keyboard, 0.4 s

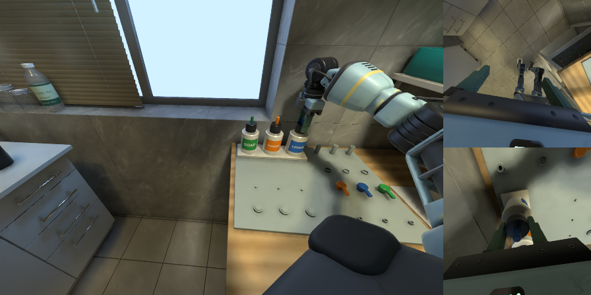R 322 304 554, 0 100 -1, -6 -1 -100, 43. L -321 108 -24, 0 100 0, 84 0 54, 110. Base. Head -33 36. Camera 459, 0 59 80, 100 0 0

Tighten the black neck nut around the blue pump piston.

R> f1 e24 z10
